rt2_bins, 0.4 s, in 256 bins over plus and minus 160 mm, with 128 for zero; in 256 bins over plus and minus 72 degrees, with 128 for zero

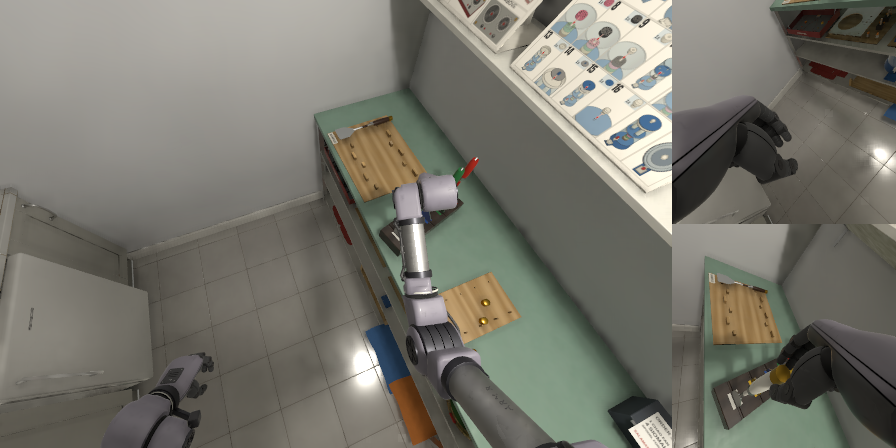R 599 -292 323, -1 -1 -100, 90 -44 -1, 31, tips 15 24 124, 23 70 126, 5 70 125, -11 40 66, -27 37 59. L 195 337 214, -21 -1 -98, -98 4 21, 26, tips 15 -26 124, 22 -68 126, 5 -68 126, -11 -40 66, -27 -38 59. Base. Camera 221 -7 992, 44 -5 -90, -11 -99 0

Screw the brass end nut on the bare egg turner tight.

0 128 128 128 128 128 210 174 128 128 128 128 128 128 128 128 128 128 128 128 128 128 129 128 128 128 128 128 128 184 128 128 128 128 128 128 128 128 128 128 128 128 128 128 128 128 128 128
